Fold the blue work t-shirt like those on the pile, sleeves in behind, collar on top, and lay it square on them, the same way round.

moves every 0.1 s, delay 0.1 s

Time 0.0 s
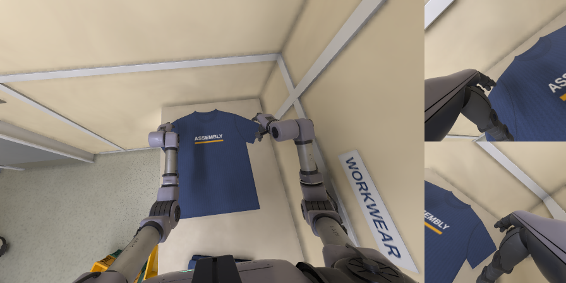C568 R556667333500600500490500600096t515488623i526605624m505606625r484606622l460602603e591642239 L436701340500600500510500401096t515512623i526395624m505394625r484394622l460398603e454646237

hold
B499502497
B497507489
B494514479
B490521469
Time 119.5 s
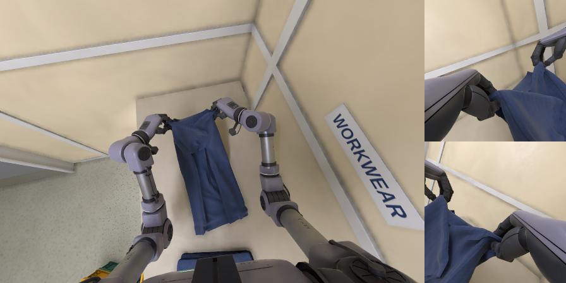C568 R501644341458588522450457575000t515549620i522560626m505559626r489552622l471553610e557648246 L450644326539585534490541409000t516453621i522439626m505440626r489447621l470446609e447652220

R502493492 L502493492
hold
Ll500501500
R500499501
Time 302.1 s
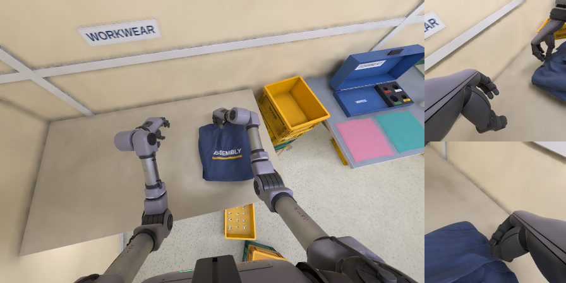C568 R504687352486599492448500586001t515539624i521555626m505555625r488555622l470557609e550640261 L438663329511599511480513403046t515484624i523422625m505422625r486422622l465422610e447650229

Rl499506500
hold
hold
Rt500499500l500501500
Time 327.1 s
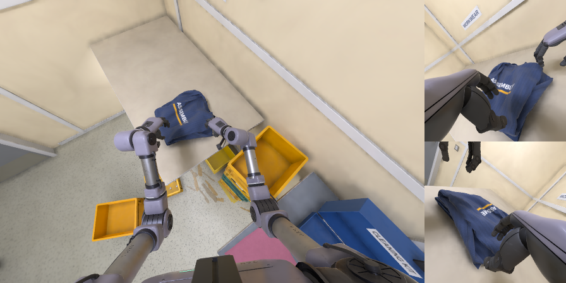C568 R496685339481596521439472574042t515520624i523576625m505577625r486578622l465578610e546651237 L438663329511599511480513403046t515484624i523422625m505422625r486422622l465422610e447650229

R500517498503499500500t500498500m500499500r500499500
R500516499502499500500
R499515500
R499514500
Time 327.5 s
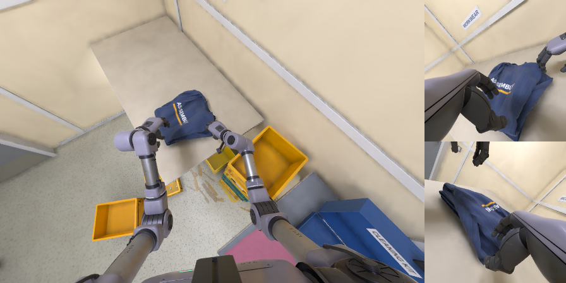C568 R496692338480595523438470573043t515518624i523576625m505577625r487577622l466577610e546651235 L438663329511599511480513403046t515484624i523422625m505422625r486422622l465422610e447650229

R500514500
R500514499
R499513500
R499513500
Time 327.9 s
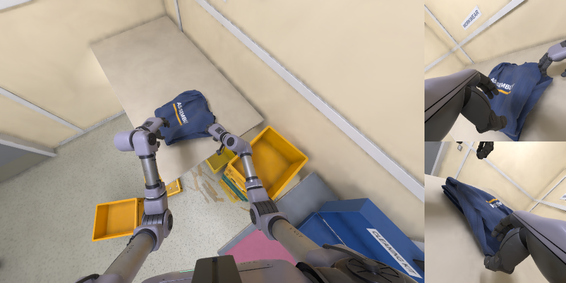C568 R495699338480595523438469573043t515518624i523576625m505577625r487577622l466577610e546651236 L438663329511599511480513403046t515484624i523422625m505422625r486422622l465422610e447650229

R499513500
R500512501
R499511501
R500507501
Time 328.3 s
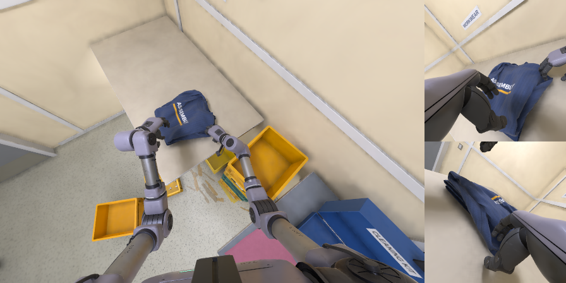C568 R495703339480595523439469573043t515518624i523576625m505576625r487577622l466577610e546651237 L438663329511599511480513403046t515484624i523422625m505422625r486422622l465422610e447650229

hold
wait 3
R499501501r500499500
R498502502t500503500i500496500m500496500r500496500l501497500
R497502502t500504500m500495500l501496500
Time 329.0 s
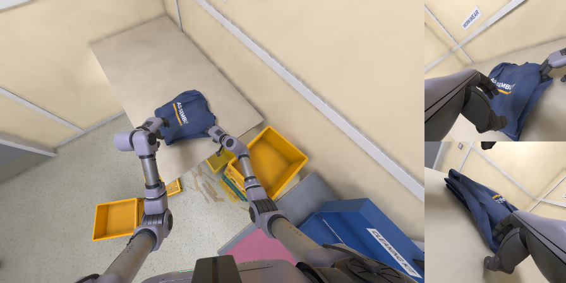C568 R495704339480595523439469573044t515518624i523576625m505576625r487576622l466577610e545650237 L438663329511599511480513403046t515484624i523422625m505422625r486422622l465422610e447650229

R497503502i500496500m500495500r500495500l501496500
R497503503t500505500i500496500m500497500l501496500
R497504502i500496500m500496500r500496500l501496500
R497504502t500505500i500496500r500497500
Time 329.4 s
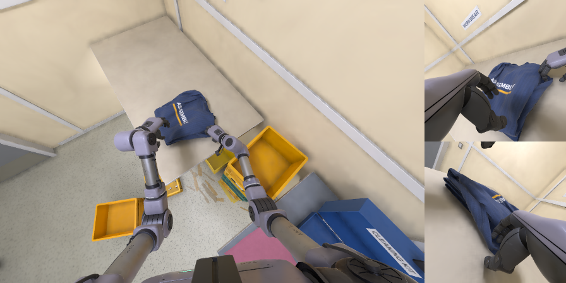C568 R494704339481595523438470573037t515518624i523571625m505570625r487571622l467572610e545650239 L438663329511599511480513403046t515484624i523422625m505422625r486422622l465422610e447650229

R497505502t500505500i500496500m500496500r500496500l501496500
R496505502t500506500i500497500
R496506502t500508500i500496500m500497500r500497500l501496500
Rm500498500r500497500
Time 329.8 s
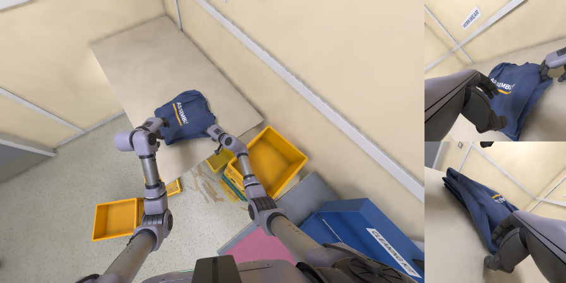C568 R494704340481595523438470573032t515519625i522566625m505566625r488566622l468567610e544650240 L438663329511599511480513403046t515484624i523422625m505422625r486422622l465422610e447650229

R497506501t500509499i500496500m500497500r500497500l501496500
R496507502i500497500m500497500r500497500
Rt500510499i500496500m500496500r500497500l501496500
R496506501t500512500i500497500m500497501r500497500
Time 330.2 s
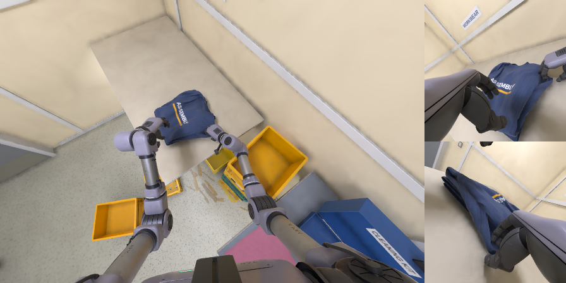C568 R494705341481596523438471573025t515522624i522562625m505562625r488562621l469563610e544649240 L438663329511599511480513403046t515484624i523422625m505422625r486422622l465422610e446650229

Rt500505499m500500501r500497500l501496500
Rt502518495i499490497m500495498r501495500l501494500
R497504500t504532487i498481493m500490496r501494501l501494500
Rt505539479i498478489m500488494
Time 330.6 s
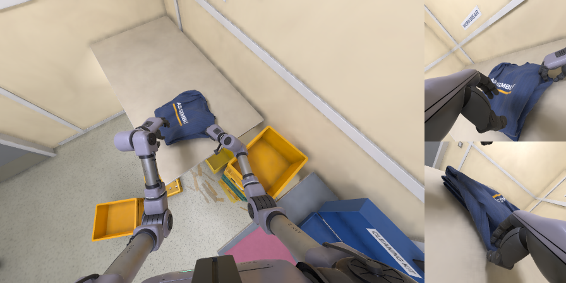C568 R493706341481595523438470573010t515532623i521557625m505558625r488557621l470558610e544649241 L438663329511599511480513403046t515484624i523422625m505422625r486422622l465422610e447650229

Rt504531483i498481491m500490496r500497500l501497500
Rt504526487i499483492m500492497r500498500
Rt504519491i499485494r500498500l501497500
Rt503513495i499487496m500493498r500497500
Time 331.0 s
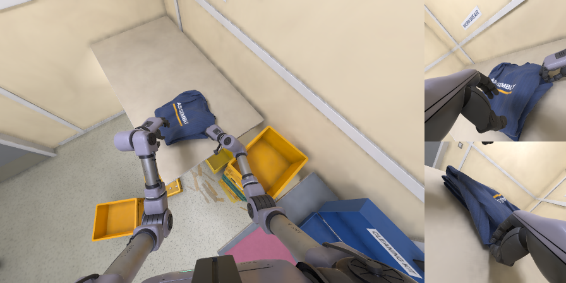C568 R493706341480595523438469573000t514543621i521555624m505555624r489552622l471553610e544649241 L438663329511599511480513403046t515484624i523422625m505422625r486422622l465422610e447650229

Rt503512496i499487496l501497500
Rt502510496i499488496m500494498r500497500
Rt504522490i499482493m500491496l500498499
R500501500t506534480i498476488m500487494
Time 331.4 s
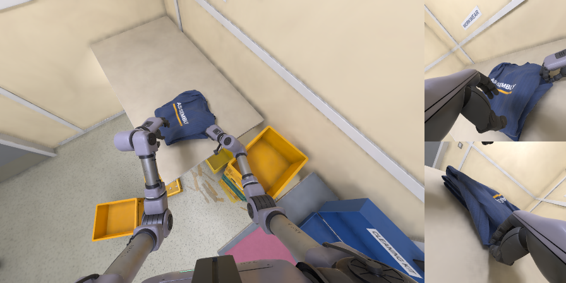C568 R493706341480595523439469573000t515541622i521554625m505553625r489549622l471550610e544649241 L438663329511599511480513403046t515484624i523422625m505422625r486422622l465422610e447650229

Rt506535479i498475487l500499500
Rt507535479m500487493r500499499
Ri498475487m500486493
Rt507535479i498474487m500485493
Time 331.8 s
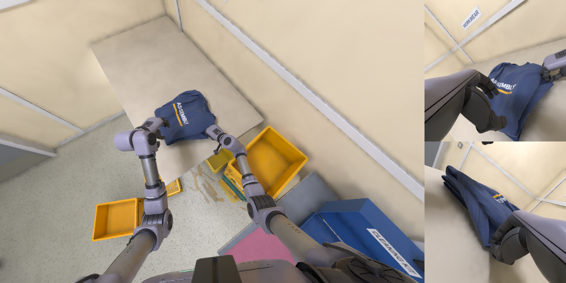C568 R492706341480595523439469573000t513543621i521553625m505553625r489547621l472548610e544649241 L438663329511599511480513403046t515484624i523422625m505422625r486422622l465422610e447650229

hold
hold
Rt508536478i498473486m500485492
hold
Rm500484492
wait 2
Ri498473486
R501500500
R501498500
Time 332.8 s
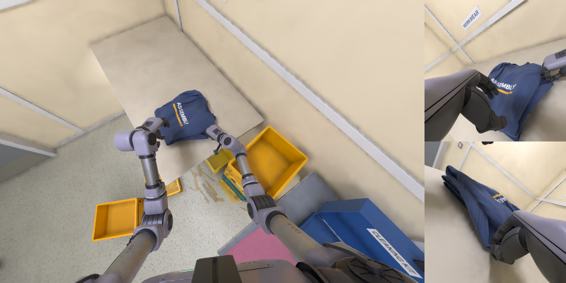C568 R492706341480595523438469573000t513542622i521551626m505552626r489547621l472548609e544649241 L438663329511599511480513403046t515484624i523422625m505422625r486422622l465422610e447650229

R502496499t508537477
R503496498
R503496499
R503497499
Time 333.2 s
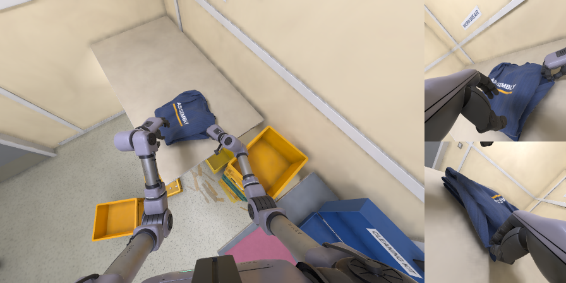C568 R493705341480595523439469573000t513542622i521551626m505552626r489547621l472548609e544650240 L438663329511599511480513403046t515484624i523422625m505422625r486422622l465422610e447650229

R504497498
R505497498
R505498498499501499500
R506498498498501498500
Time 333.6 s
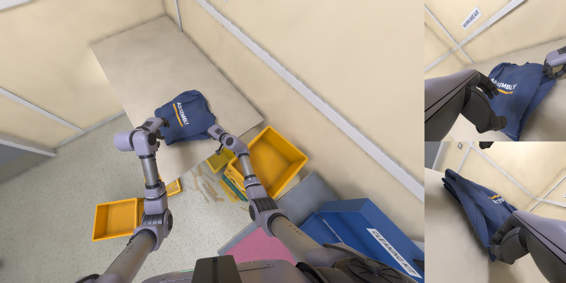C568 R495703340481595523439470573000t513542622i521551626m505552626r489547621l472548609e545650239 L438663329511599511480513403046t515484624i523422625m505422625r486422622l465422610e447650229

R507498497
R508498497499500499500
R509498497498500499500
R509498497498500499500
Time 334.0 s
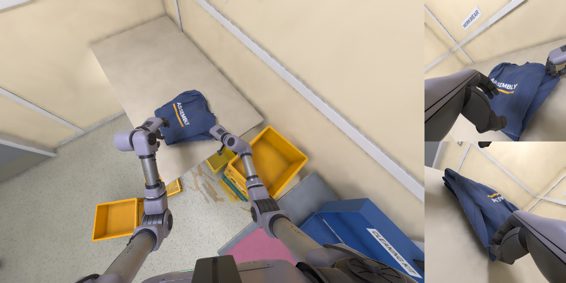C568 R498703339483596521439473574000t513542622i521551626m505552626r489547621l472548609e547651237 L438663329511599511480513403046t515484624i523422625m505422625r486422622l465422610e447650229

R510499497498501499500
R511500496
R509500497499500499500
hold
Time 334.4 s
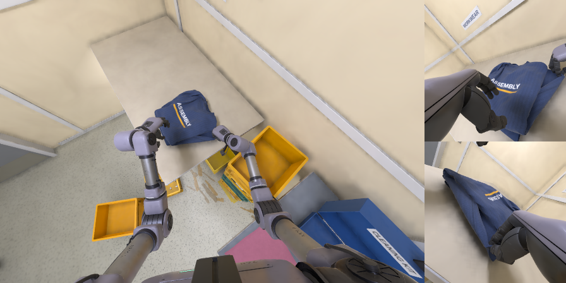C568 R503702337484597519439475575000t513542622i521551626m505552626r489547621l472548609e550651236 L438663329511599511480513403046t515484624i523422625m505422625r486422622l465422610e447650229

hold
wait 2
R501500499t508534481i498476488m500486492r500501500l500501500
Rt505521492i499486494m500492496r500503500l499504500
R501501498499500499500t503501500i500503499m500503498r499509500l498509500
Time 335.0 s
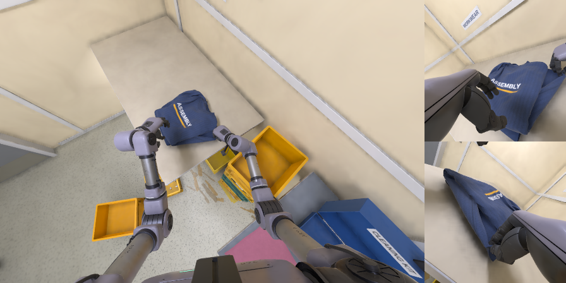C568 R503702337485597519439476575000t513542622i521551626m505552626r489547621l472548609e551651236 L438663329511599511480513403046t515484624i523422625m505422625r486422622l465422610e447650229

Rt502498502i500502499m500501499r499506500l499505500
R501501499t503493502i500505499m500504499r499507501l499505500
R502501498t502494502i500502499m500502499r500503501
R502501498499500499500t501493501i501505500m500505500r500505500l499506500
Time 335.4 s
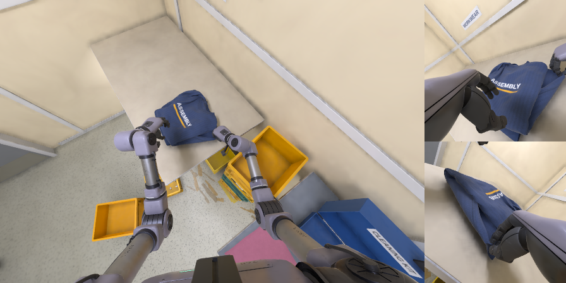C568 R504703336485597518438477575003t515538624i521556625m505556625r488556622l470556609e551652235 L438663329511599511480513403046t515484624i523422625m505422625r486422622l465422610e447650229

Rt500498500i500501500m500501500r500502500l499503500
R501499499t499497499i500504500m500504500r500504500l499505500
Rt499500499i500501500m500501500r500501500l500501500
R502500498499500499500t500496500i500504500m500504500r500504500l499504500
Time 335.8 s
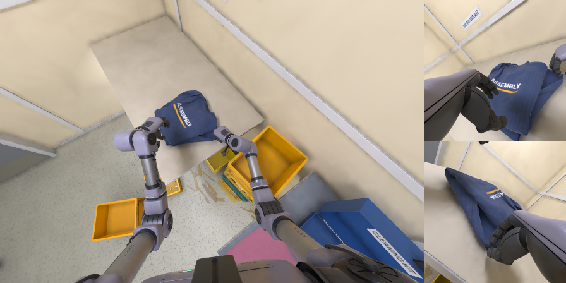C568 R504703336486598517438478575009t515534624i522559625m505559625r488559622l469561609e551652235 L438663329511599511480513403046t515484624i523422625m505422625r486422622l465422610e447650229

Rt500498500i500502500m500502500r500502500l500502500
R502498499498500500500t500495500i500505500m500505500r500505500l499505500
R502495498497500500500t500498500i500502500m500502500r500502500l500501500
R502491499497500500500t500495500i500504500m500504500r500504500l499504500
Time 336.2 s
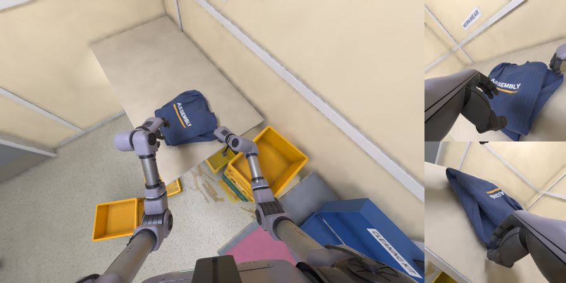C568 R505702335487598515438480576017t515531624i522563625m505563625r488563622l468564609e552652235 L438663329511599511480513403046t515484624i523422625m505422625r486422622l465422610e447650229

R502488500497500501500t500498500i500502500m500502500r500502500l500502500
R502486501497500501500t500495500i500505500m500505500r500505500l499505500
R501485501498499500500t500498500i500502500m500502500r500502500l500501500
R501484502498499500500t500495500i500504500m500504500r500504500l499504500
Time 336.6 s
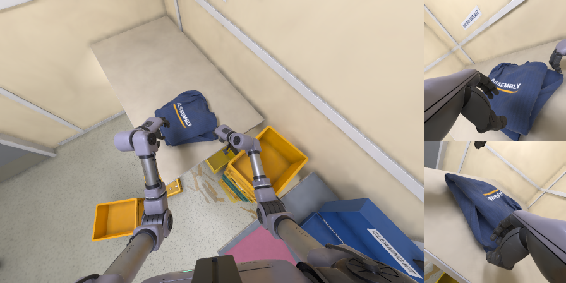C568 R506697335486598511438483577027t515526624i522568625m505568625r487568622l467569609e553651237 L438663329511599511480513403046t515484624i523422625m505422625r486422622l465422610e447650229

R502483503497499500500t500498500i500502500m500502500r500502500l500502500
R503481504t500495500i500505500m500505500r500505500l499505500
R503480504498500500500t500498500i500502500m500502500r500502500l500502500
R503479504498499500500t500495500i500504500m500504500r500504500l499504500
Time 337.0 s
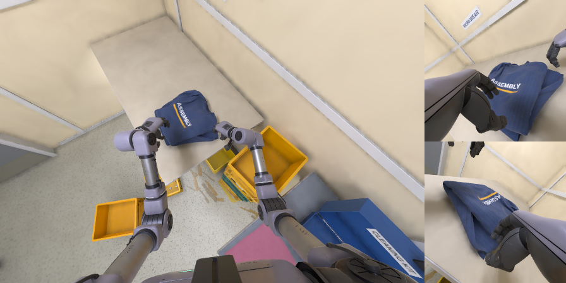C568 R507689336486599507437485576035t515522624i523572625m505572625r487572622l467573609e554650240 L438663329511599511480514403046t515484624i523422625m505422625r486422622l465422610e447650229

R503477505498499500500t500498500i500501500m500502500r500502500l500501500
R504475506497499500500t500495500i500504500m500505500r500505500l499504500
R504474507t500498500i500502500m500501500r500502500l500502500
R504471508498499500500t500496500i500505500m500504500r500504500l499504500
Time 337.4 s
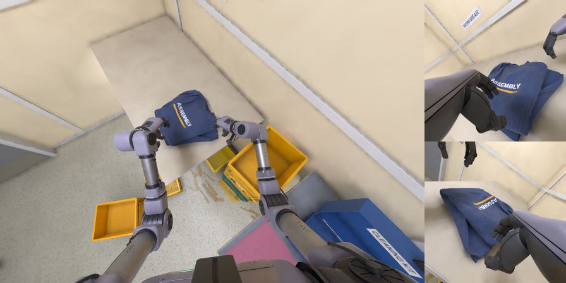C568 R509678338486599504436488576043t515518624i523575625m505576625r487576622l466576610e556648245 L438663329511599511480513403046t515484624i523422625m505422625r486422622l465422610e447650229

R505470509498499500500t500498500i500502500m500501500r500501500l500502500
R505469510497499500500t500496500i500503500m500504500r500503500l499504500
R504470509i500502500
R502482505r500502500
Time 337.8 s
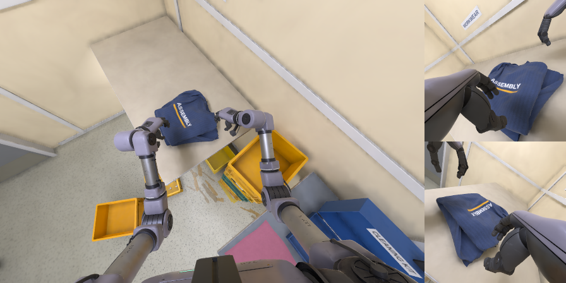C568 R510667341486599501435490576048t515515624i523578625m505578625r486578622l465579610e557646252 L438663329511599511480514403046t515484624i523422625m505422625r486422622l465422610e447650229

R501494501
hold
hold
hold
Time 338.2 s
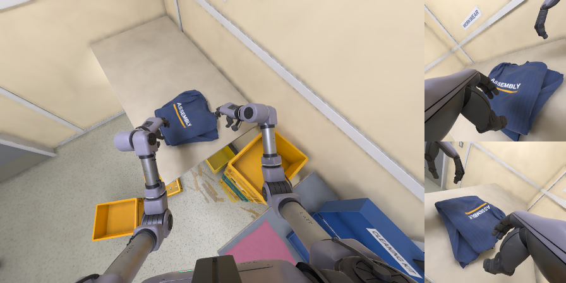C568 R511662342486599500435491576052t515513624i523580625m505581625r486580622l465581610e558644255 L438663329511599511480513403046t515484624i523422625m505422625r486422622l465422610e447650229

B501505496
B504514488
B507523479
B509532471
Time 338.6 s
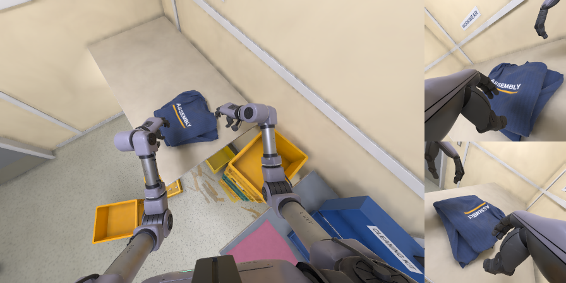C568 R511662342486599500435491576052t515513624i523580625m505581625r486580622l465581610e559644255 L438663329511599511480513403046t515484624i523422625m505422625r486422622l465422610e448650229

B512540464
B514547457
B517553451
B518558447
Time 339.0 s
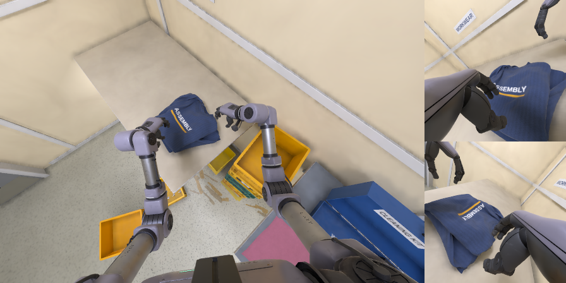C568 R511662342486599500435491576052t515513624i523580625m505581625r486580622l465581610e560644255 L438663329511599511480513403046t515484624i523422625m505422625r486422622l465422610e449650228

B519561445
B521564441
B521564440
B521564441
